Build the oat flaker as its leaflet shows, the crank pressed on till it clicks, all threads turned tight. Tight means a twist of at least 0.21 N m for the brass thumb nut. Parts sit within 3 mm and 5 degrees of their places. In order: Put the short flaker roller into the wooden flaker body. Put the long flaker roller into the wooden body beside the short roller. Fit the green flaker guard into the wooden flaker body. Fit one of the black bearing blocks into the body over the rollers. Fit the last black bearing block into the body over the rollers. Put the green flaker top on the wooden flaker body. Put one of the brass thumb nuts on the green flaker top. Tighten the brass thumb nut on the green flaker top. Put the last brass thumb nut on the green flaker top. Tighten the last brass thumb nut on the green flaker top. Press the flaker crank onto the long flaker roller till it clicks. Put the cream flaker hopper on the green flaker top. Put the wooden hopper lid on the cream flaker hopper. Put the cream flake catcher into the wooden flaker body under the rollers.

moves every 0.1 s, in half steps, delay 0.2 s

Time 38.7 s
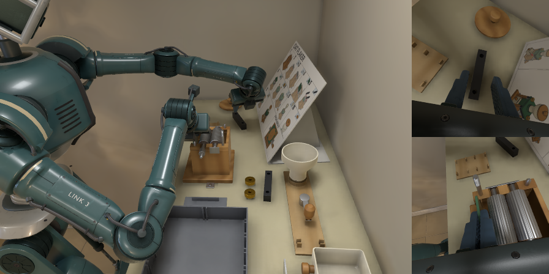C531 R481624460507570571600499491003e459616355 L522636517485577562597500523036e461584511

hold
hold
R501492494 L498504501
R501476484 L499512506
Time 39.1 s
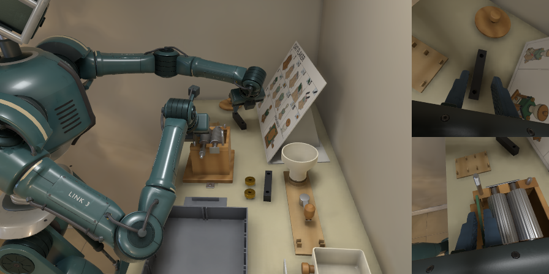C531 R481624460506571570600500491012e459616355 L522636517485577562597500523036e461584511

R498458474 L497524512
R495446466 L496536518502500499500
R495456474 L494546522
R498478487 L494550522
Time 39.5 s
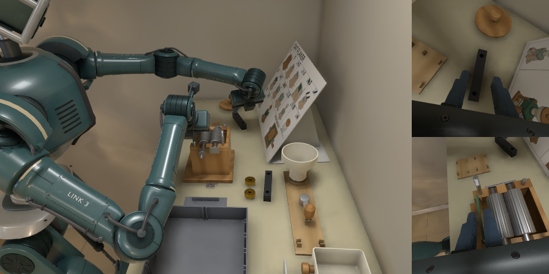C531 R481619457507571570600500491012e460614353 L522638519485577562597500523036e461585512

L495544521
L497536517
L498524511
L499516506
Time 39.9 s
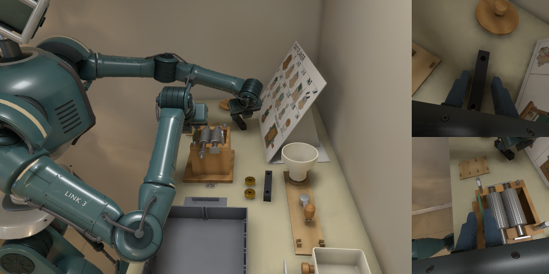C531 R481614454507571570600500491012e461612351 L521648523486576563597499523036e459590513

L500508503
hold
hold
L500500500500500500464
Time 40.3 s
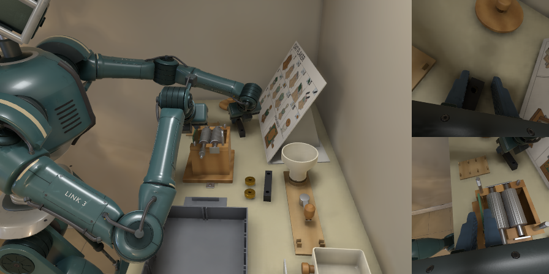C531 R481614454507571570600500491012e461612351 L520652525486576563597499523036e459591513

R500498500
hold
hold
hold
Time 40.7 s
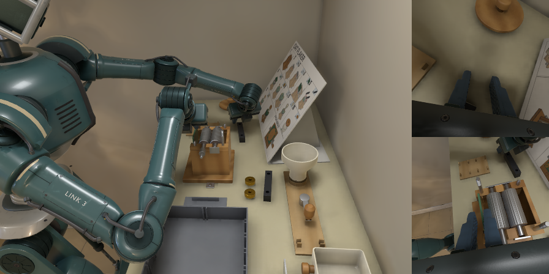C531 R481614454507571570600500491012e461612351 L520652525486576563597499523022e459592513

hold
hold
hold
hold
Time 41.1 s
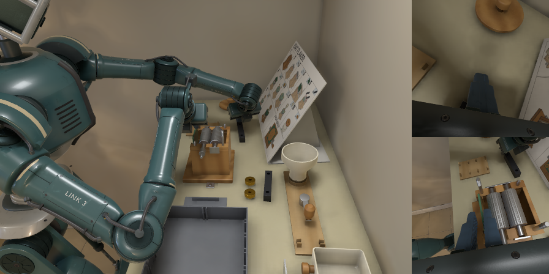C531 R481614454507571570600500491012e461612351 L520652525486576563597499523000e459592513

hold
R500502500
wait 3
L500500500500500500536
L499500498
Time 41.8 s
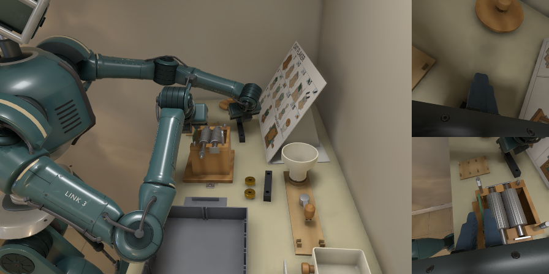C531 R481614454507571570600500491012e461612351 L520652525486576563597499523000e459592513

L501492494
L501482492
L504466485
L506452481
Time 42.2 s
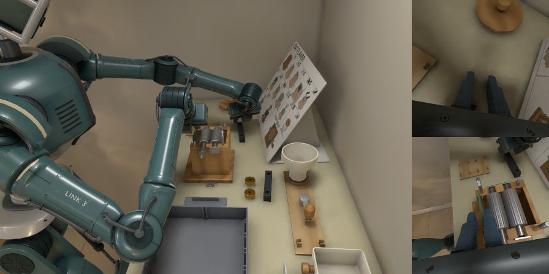C531 R481614454507571570600500491012e461612351 L520651524486576563597499523025e459591513

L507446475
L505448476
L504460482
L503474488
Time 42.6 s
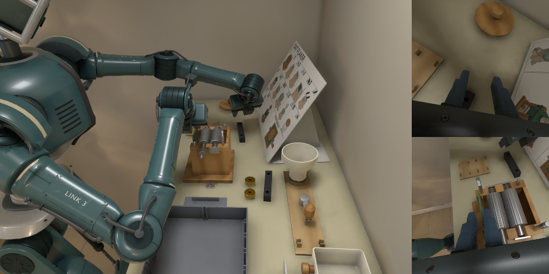C531 R481614454507571570600500491012e461612351 L522640519486576563597499523036e460586512

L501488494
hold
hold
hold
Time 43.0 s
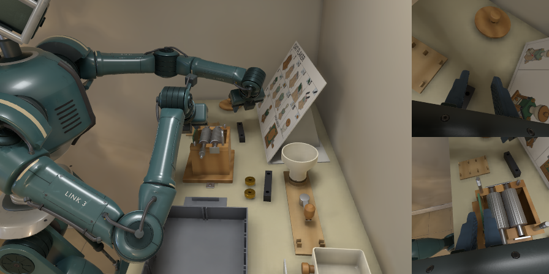C531 R481614454507571570600500491012e461612351 L522636518486576563597499523036e461584512

L500500490498504501500
L498500477496508501500
L497500455493514500500
L495498439490520500500
L493498430489524498500
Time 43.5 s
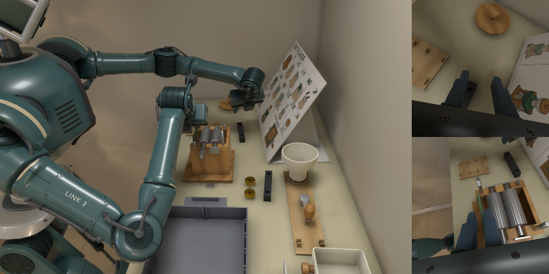C531 R481614454507571570600500491012e461612351 L522636513489578561598500517036e460584512

L493498433489524498500
L495500449493518500500e502490499
L496500468496510501500e502486499
L499498486497504500500
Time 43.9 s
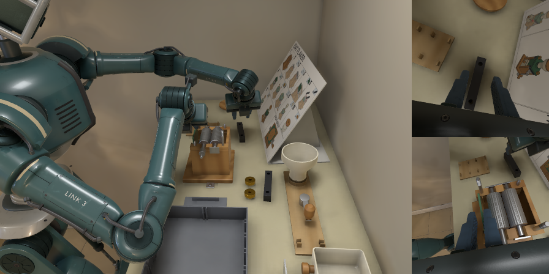C531 R481614454507571570600500491012e461612351 L520636500499582557600500502036e460584514

hold
L500500500
hold
L500502500
L500508503
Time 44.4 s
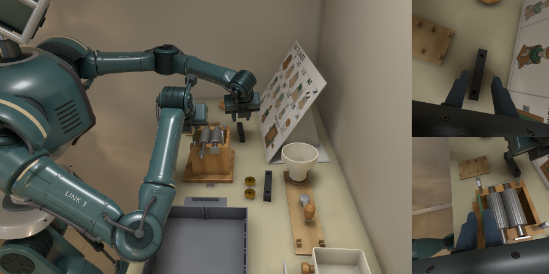C531 R481614454507571570600500491012e461612351 L520636498500583556600500499036e460583513

L499518506500502500500
L501532512
L502544516
L500550517502500499500
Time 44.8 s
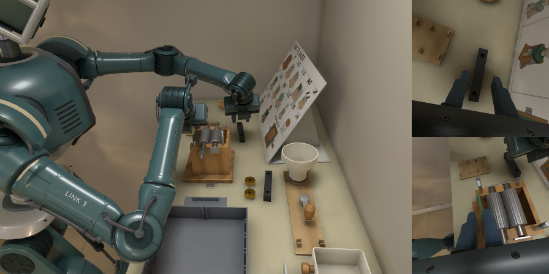C531 R481614454507571570600500491012e461612351 L520639499501583556600500499036e460584514

L499548518
L499540516
L499532513
L500522507
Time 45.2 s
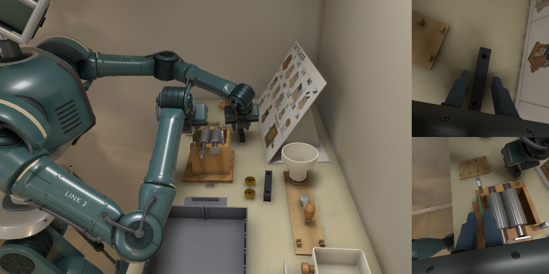C531 R481614454507571570600500491012e461612351 L520649502501583556600500499036e459589514

L501512504
hold
hold
L500500500500500500464
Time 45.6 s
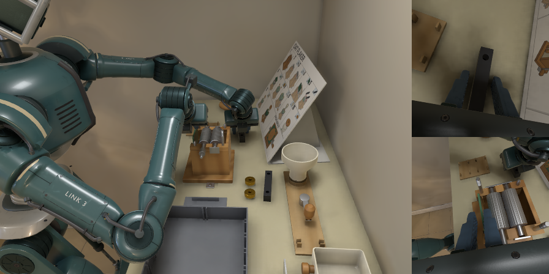C531 R481614454507571570600500491012e461612351 L520652504501583556600500499036e459590514

hold
hold
hold
hold
hold
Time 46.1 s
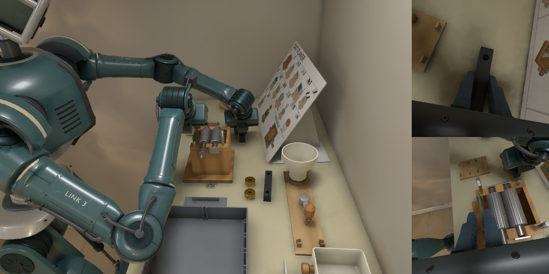C531 R481614454507571570600500491012e461612351 L520652504501583556600500499019e459590514

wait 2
R506488495500500500524 L500492500
R519476489 L499484498500502500500
R539470476498502501500 L499468496500510500500
R560472463497504500500 L498454494500518500500
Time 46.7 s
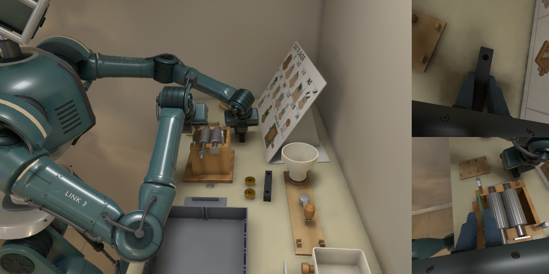C531 R481613453507571570600500491013e462611351 L520652504501583556600500499019e459590515

R578482450497504500500 L497444492500526500500
R590494444497504500500 L495440489500532500500
R596500442497504500500 L495438486500536500500
R595504443496504501500 L495438486500538500500
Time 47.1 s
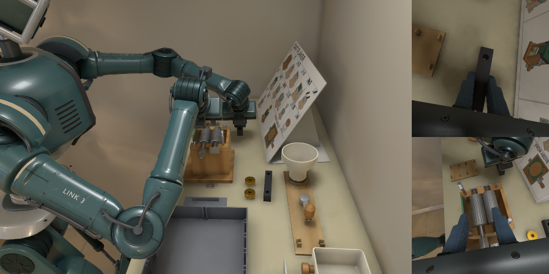C531 R493608446508572569599500489036e464606348 L519643502508583555599499486019e457586519

R585520447496504501500 L495440486501538502500
R576540454497504500500 L495440486501536502500
R565566460497504500500 L494440485500536500500
R555584467497504500500 L494440485500536500500
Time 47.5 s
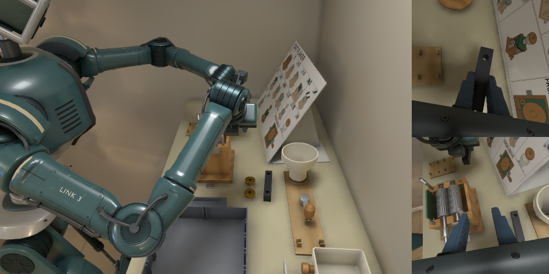C531 R515611434509574567599500486036e465602346 L518629499525583551590500456019e454577528

R550592470496504501500 L492440486501538502500
R547584473496504501500 L494440485501538502500
R536566478497504500500 L494440485500538500500
R524544485 L493442483500536500500
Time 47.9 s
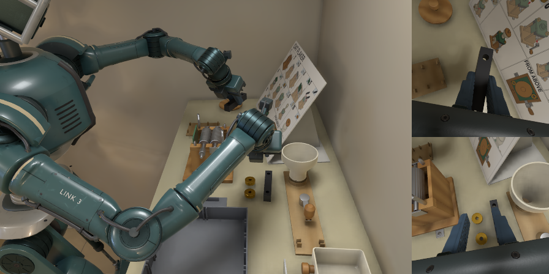C531 R527628427510576565599500484036e463606347 L517616496537583542575500433019e450571534

R510520493499502498500 L487448479500536500500e481474521
Re498506504 L481460471502538499500e483476517
R500500500 L473476463500538500500
L467490455500538500500
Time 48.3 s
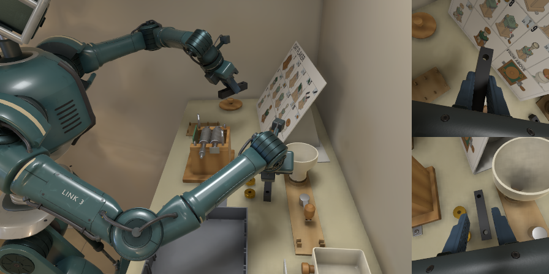C531 R531636424511576564598500483036e463607348 L514604492548583530554500416019e446566538

L463498450501538502500
L462502448501536502500
L462510448500536500500
L462518451500538500500
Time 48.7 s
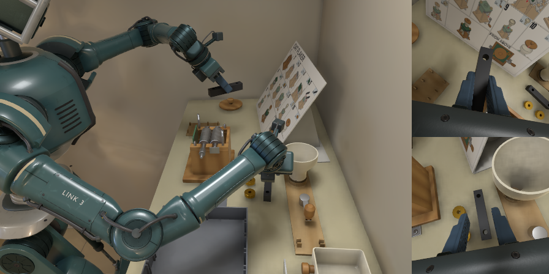C531 R531636424512576564598500482036e463608349 L508602484554582518531501405019e444565540

L464524454500538500500
L468524456500534500500
L475520466501526502500
L485512479501516502500
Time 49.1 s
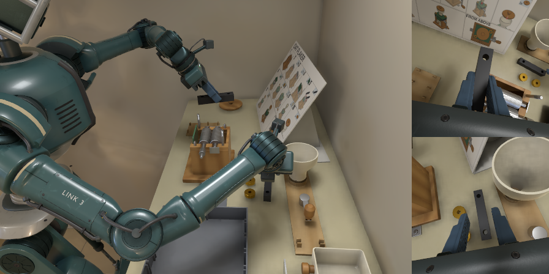C531 R531636424512576564598500482036e463608349 L500605473557582503504501400019e443567542

L493506490500508500500
hold
L498500501
hold
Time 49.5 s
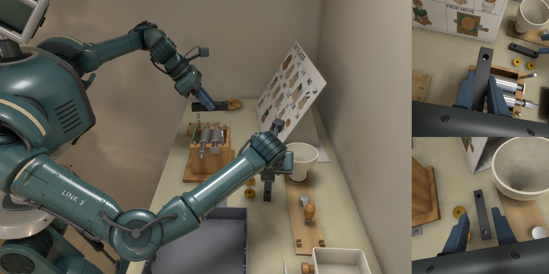C531 R531636424512576564598500482036e463608349 L496608468556583496490501400019e443569542

L500500500
L502502499500502500500
L502506496
L502512496501502502500
L502516496500504503500
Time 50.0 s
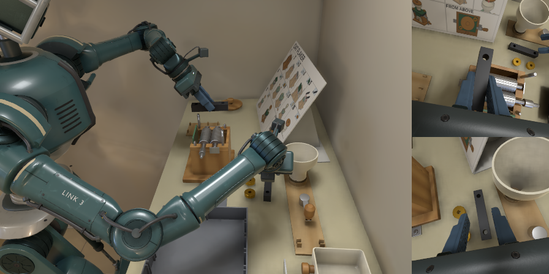C531 R531636424512576564598500482036e463608349 L496608468556583495490501401019e442569542

L500522497
L500526500
L500530500e502508499
L500532500
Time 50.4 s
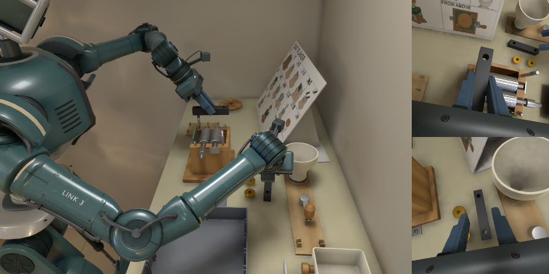C531 R531636424512576564598500482036e463608349 L497612467555583494488501401019e443571542

L500532500
L500532500
L500528500
L500522500
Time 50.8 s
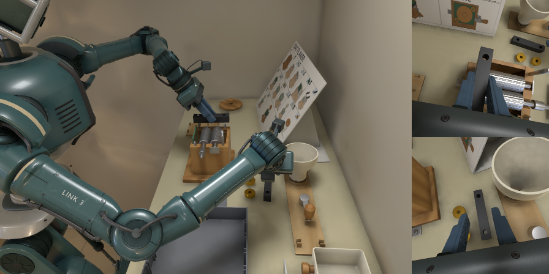C531 R531636424512576564598500482036e463608349 L497619467555583494488501401019e442574542

L500516500
L500510500
hold
L500504500503500500500
